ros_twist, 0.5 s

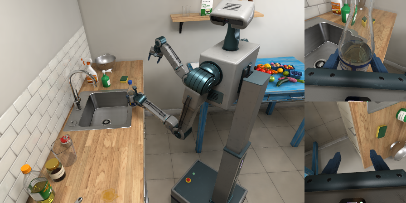R 749 -158 302, 47 -6 -88, 74 57 36, 70. L 712 154 124, 89 -29 -35, -32 -95 -1, 65. Camera -320 962 1008, 57 -57 -59, -73 -68 -5

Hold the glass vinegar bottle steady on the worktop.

right_twist: {linear: {x: 0.057, y: 0.128, z: -0.032}, angular: {x: 0.44, y: 0.38, z: -1.34}}
right_gripper: {position: 0.060}
left_twist: {linear: {x: 0.108, y: -0.201, z: 0.000}, angular: {x: 0.01, y: 0.00, z: -0.63}}
left_gripper: {position: 0.055}
